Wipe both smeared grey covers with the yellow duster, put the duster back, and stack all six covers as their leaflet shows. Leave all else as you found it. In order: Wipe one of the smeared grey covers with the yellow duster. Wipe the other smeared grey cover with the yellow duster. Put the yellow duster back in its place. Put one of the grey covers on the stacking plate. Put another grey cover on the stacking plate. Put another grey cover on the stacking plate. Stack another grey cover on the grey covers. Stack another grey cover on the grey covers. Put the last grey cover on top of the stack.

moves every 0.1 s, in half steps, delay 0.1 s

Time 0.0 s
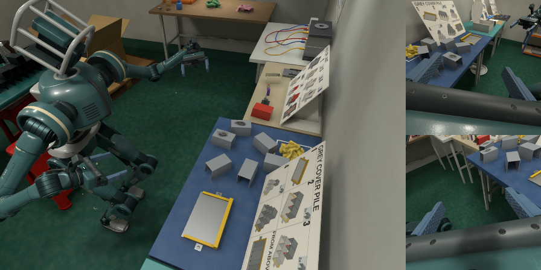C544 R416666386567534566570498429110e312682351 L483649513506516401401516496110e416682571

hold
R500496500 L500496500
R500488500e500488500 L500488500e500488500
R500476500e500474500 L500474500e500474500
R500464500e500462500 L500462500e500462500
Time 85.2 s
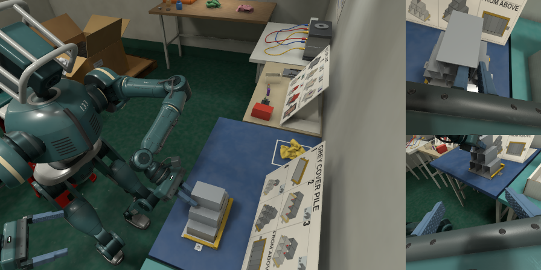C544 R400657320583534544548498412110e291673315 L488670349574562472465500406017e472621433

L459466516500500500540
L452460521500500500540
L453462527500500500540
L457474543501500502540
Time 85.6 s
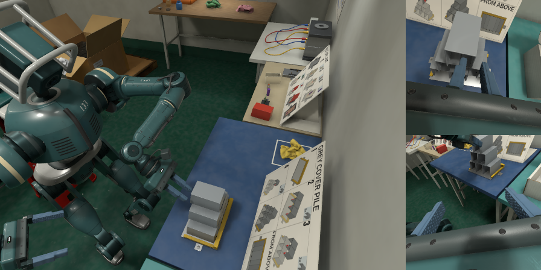C544 R400657320583534544548498412110e291673315 L481664352574562472465500406030e472618434

L463488560501500504540
L468496571501498504540e508486542
L468496571501498504540
L474498555501500504540
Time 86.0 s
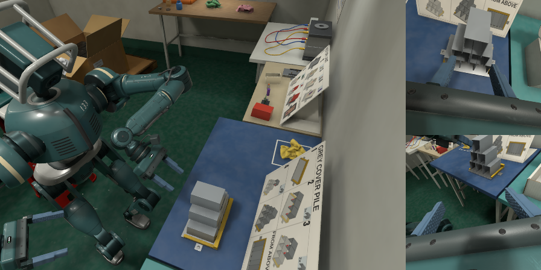C544 R400657320583534545548498412110e291673315 L472661363573563472465500406066e473614440

L484500536501500502535
L492500518
hold
hold
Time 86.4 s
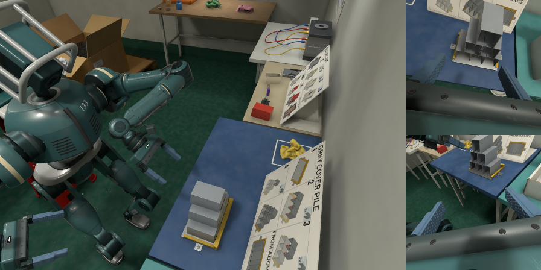C544 R400657320583534544548498412110e290673315 L468660372572564472465499406102e473614446

hold
hold
hold
hold
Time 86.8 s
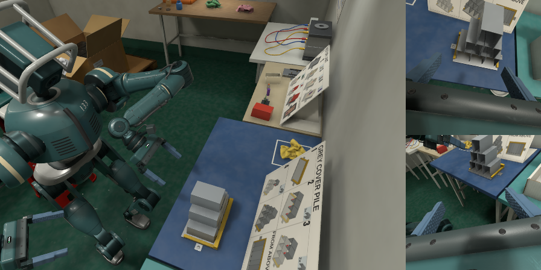C544 R400657320583534544548498412110e290673315 L468660372572564473465500406110e473613446

hold
hold
hold
hold
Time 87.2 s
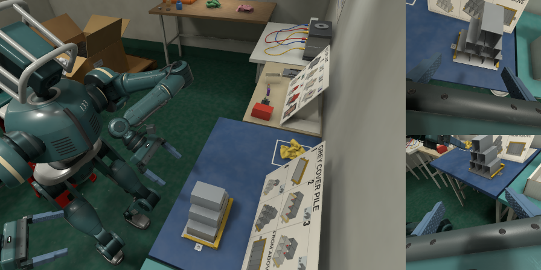C544 R400657320583534544548498412110e290673315 L468660372572564473465500406110e473614446

done
